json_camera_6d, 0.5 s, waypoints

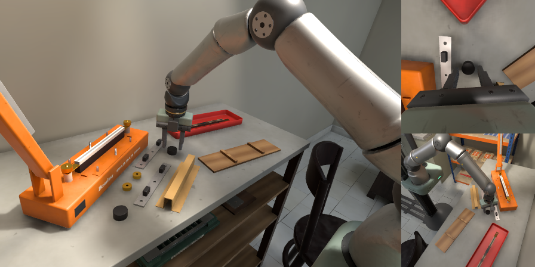R -96 39 860, -13 86 50, 99 14 1, 44. Base. Camera 465, 13 -88 -45
{"arm": {"position": [-0.096, 0.039, 0.860], "rotation": [0.062, -0.495, 0.867, 0.990, 0.143, 0.011], "gripper": 0.044}, "base": [0.000, 0.000, 0.000]}

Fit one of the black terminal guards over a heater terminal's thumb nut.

{"arm": {"position": [-0.098, 0.050, 0.866], "rotation": [0.061, -0.499, 0.865, 0.990, 0.142, 0.012], "gripper": 0.044}, "base": [0.000, 0.000, 0.000]}
